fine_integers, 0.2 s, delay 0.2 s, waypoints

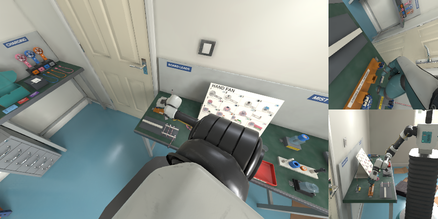R 407 -457 870, 13 -40 -91, 95 30 0, 17, tips 15 24 124, 15 69 125, 7 44 70, -10 41 62, -21 39 56. Base. Head -48 52. Camera 40 -61 1540, 41 -45 -79, -74 -67 0
40661,-45734,86978,16382,22307,-3628,1690,1531,2438,12411,1532,6870,12538,683,4386,6954,-963,4088,6161,-2127,3945,5588,0,0,0,-8376,9077

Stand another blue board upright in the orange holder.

40918,-45815,87016,17763,25019,-1279,197,1538,2744,12367,1580,6527,12472,674,4387,7017,-969,4101,6137,-2100,3944,5584,-6,64,0,-8371,9076
